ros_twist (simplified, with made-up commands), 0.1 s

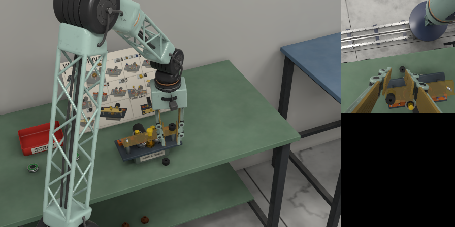R 382 -442 138, 1 0 -100, 28 96 0, 42. Base. Camera -893 1 1298, 75 -26 -61, -36 -93 -4

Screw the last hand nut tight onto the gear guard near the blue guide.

twist: {linear: {x: 0.029, y: 0.049, z: -0.158}, angular: {x: 0.07, y: -0.01, z: 0.26}}
gripper: {position: 0.042}
cmd_vel: {linear: {x: 0.000, y: 0.000}, angular: {z: 0.00}}
